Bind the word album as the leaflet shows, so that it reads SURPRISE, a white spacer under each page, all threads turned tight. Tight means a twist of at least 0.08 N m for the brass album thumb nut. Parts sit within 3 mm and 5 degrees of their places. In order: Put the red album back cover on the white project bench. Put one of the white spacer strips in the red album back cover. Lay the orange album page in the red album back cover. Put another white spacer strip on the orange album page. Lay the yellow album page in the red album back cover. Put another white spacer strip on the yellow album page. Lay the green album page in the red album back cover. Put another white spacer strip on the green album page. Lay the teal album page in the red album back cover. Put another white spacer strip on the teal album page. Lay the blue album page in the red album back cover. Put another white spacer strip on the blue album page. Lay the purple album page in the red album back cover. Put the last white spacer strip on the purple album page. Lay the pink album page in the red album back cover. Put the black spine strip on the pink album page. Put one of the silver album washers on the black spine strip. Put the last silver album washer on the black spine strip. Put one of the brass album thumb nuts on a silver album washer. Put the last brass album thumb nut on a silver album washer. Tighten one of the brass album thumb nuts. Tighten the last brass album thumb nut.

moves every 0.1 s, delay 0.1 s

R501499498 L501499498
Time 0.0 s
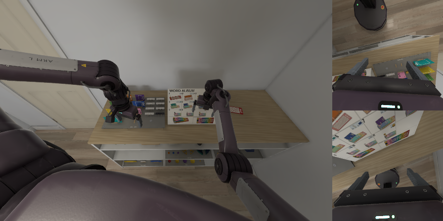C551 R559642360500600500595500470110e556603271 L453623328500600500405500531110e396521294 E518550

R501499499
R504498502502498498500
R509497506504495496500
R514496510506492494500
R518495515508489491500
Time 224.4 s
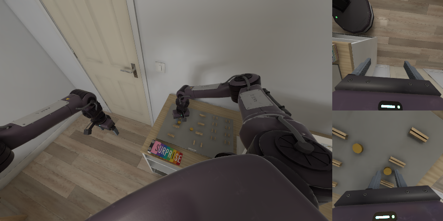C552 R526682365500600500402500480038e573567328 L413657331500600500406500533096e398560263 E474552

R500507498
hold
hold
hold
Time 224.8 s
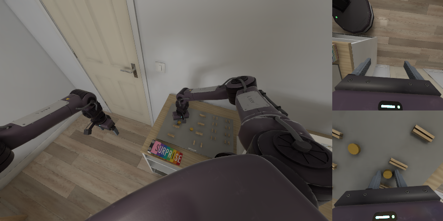C552 R526685365500600500402500480038e571569328 L413657331500600500406500533096e398560263 E474552

R500498499501500500481
hold
hold
hold
hold
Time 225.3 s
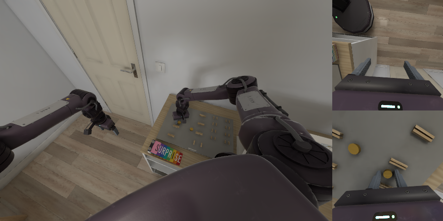C552 R526685365500600500402500480034e572569327 L413657331500600500406500533096e398560263 E474552

hold
hold
R500499498500500500496
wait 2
R499486498500499500500
R496473496500495500500
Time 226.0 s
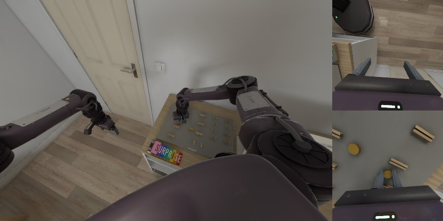C552 R526685364500600500402500479022e572569327 L413657331500600500406500533096e398560263 E474552

R488473489500483500500
R480482481500470500500
R475488478500464500500
R474491477500462500500
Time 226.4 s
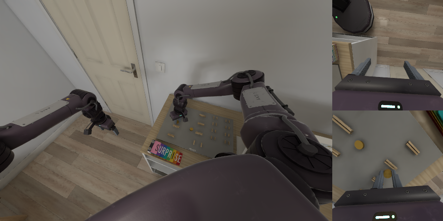C552 R519675359499600501414500449022e574564328 L413657331500600500406500533096e398560263 E474552

R475493477499462499500
R475493477499463500500e479493507
R475492477500463500500e478490507
R476492477500463500500
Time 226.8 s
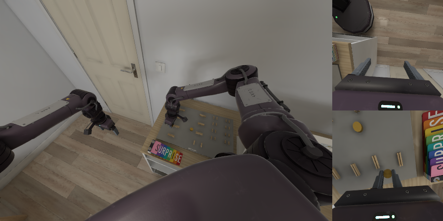C552 R509672350500600500456500410022e568561330 L413657331500600500406500533096e398560263 E474551

R476493477500463500500
R475493478500463500500
R475493478500463500500
R475492477500463500500
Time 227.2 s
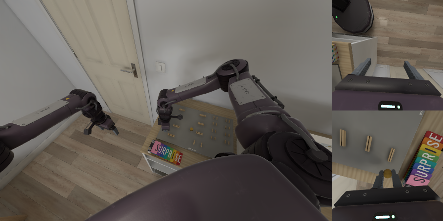C552 R498669340500600500512500401022e559557332 L413657331500600500406500533096e398560263 E474552

R475492477500462500500
R475493478500463500500
R476494479500464500500
R478496480499466500500
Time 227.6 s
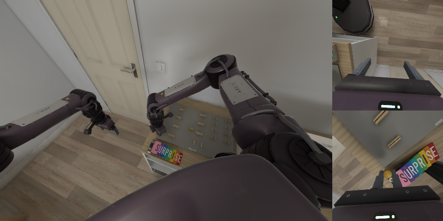C552 R487666331500600500564500423022e548553333 L413657331500600500406500533096e398560263 E474552

R486504485499477500500
R493512492500488500500
R498512497500495501500
R500506498500498501500
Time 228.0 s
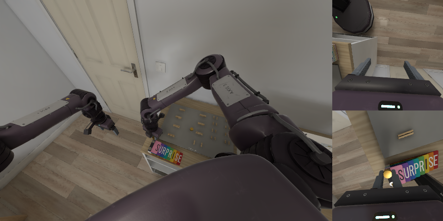C552 R481669326501600499584499446022e540553333 L413657331500600500406500533096e399560263 E474552

hold
hold
R500499499
hold
hold
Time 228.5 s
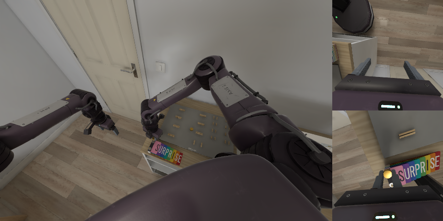C552 R481670325500600500585500447022e539554333 L413657331500600500406500533096e398560263 E474552

hold
hold
R502500500
hold
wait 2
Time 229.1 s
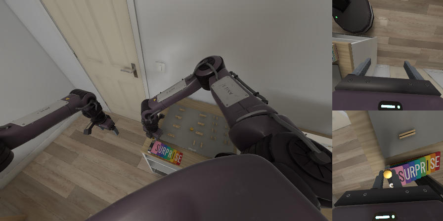C552 R481670326500600499585500447022e540554333 L413657331500600500406500533096e398560263 E474552

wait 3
R498500494501500500500
R496501490
R497503491
R498504493
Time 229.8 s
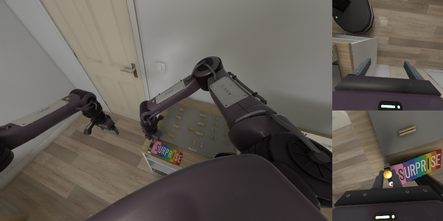C552 R480671323500600500585500447022e538555332 L413657331500600500406500533096e398560263 E474552

hold
R500501497
hold
hold
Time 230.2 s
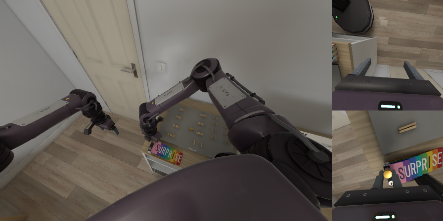C552 R479672322500600500585500447022e537556332 L413657331500600500406500533096e398560263 E474552

hold
R500502500
R500504500
R501505499
R501504499
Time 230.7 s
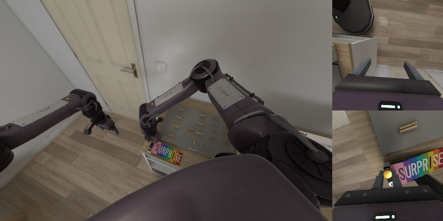C552 R479673322500600500585500447022e537557332 L413657331500600500406500533096e398560263 E474552

hold
R500501499
hold
hold
R500501499500514500500
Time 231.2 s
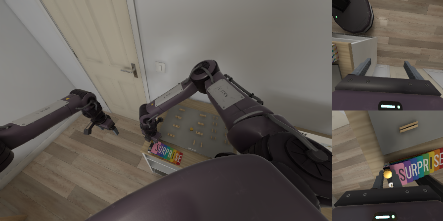C552 R479674322500600500585500447022e536557332 L413657331500600500406500533096e398560263 E474552

R501501499500530500500
R501501499500540500500e503512499
R500501499500546500500
R500501499500549500500
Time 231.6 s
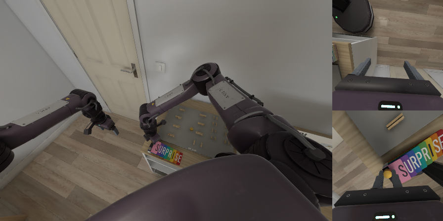C552 R479674322500600500559500420022e538560332 L413657331500600500406500533096e398560263 E474552

R500501499500550500500
R500501499500550500500
R500501499500549500500
R501501499500549500500
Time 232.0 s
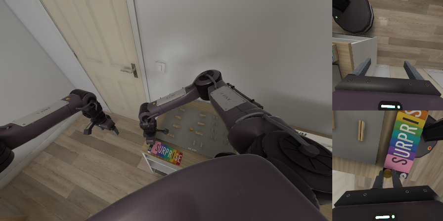C552 R479674322501600500489500401022e542567331 L413657331500600500406500533096e398560263 E474552

R501501499501550500500
R500501499501550500500
R500501499500550500500e503511497
R501501499500549500500
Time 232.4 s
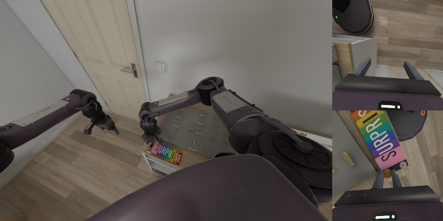C552 R479674322501600500425500434022e545573330 L413657331500600500406500533096e398560263 E474552

R501501499500549500500
R501501499500550500500
R501501499500550500500
R501501499500549500500
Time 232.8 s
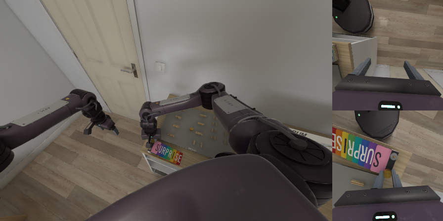C552 R479674322500600499400500503022e547577328 L413657331500600500406500533096e398560263 E474552

R501501499500549500500
R501502499500550500500e499504498
R501502499500550500500e497499500
R501502499500550500500
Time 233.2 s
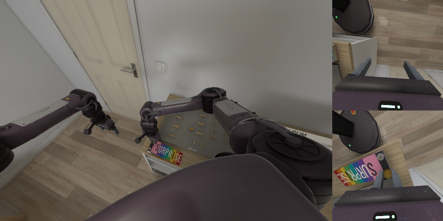C552 R479674322500600500429500570022e549581327 L413657331500600500406500533096e398560263 E474552

R501502499500549500500e497502499
R501502499500549500500
R501502499500550500500e497500500
R501502499500550500500
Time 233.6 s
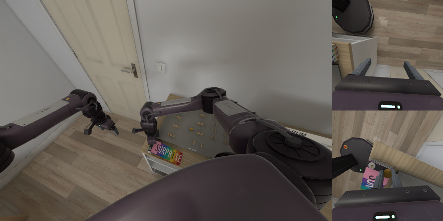C552 R479674322500600500495500600022e549582327 L413657331500600500406500533096e398560263 E474552

R501502499500548499500e497501500
R501502499500543500500e496498501
R501502499500535500500
R501502499500521500500
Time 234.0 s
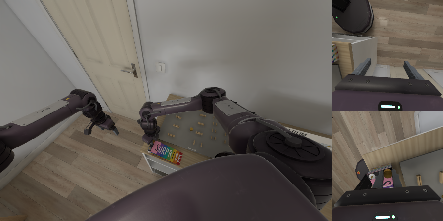C552 R479674322500600500561500579022e549582327 L413657331500600500406500533096e398560263 E474552

hold
hold
R500499499
hold
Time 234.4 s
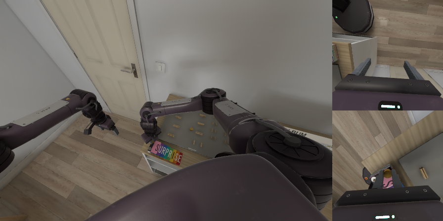C552 R479674323500600500575500567022e549582327 L413657331500600500406500533096e398560263 E474552

hold
hold
R501500499500500500516
hold
hold
